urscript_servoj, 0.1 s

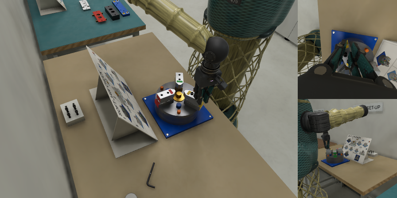R joints 98 20 69 112 90 70 37, 599 86 167, 1 0 -100, 81 -59 1, 17. Torso joints 805. Base. Camera 1197 247 832, -53 -37 -76, -58 81 1
servoj([1.7142, 0.3479, 1.2012, 1.9600, 1.5676, 1.2231, 0.6490])
rq_move(217)
set_torso([0.805])
set_base([0.000, 0.000, 0.0000])

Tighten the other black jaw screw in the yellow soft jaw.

servoj([1.7062, 0.3424, 1.2055, 1.9703, 1.5584, 1.2233, 0.2228])
rq_move(197)
set_torso([0.808])
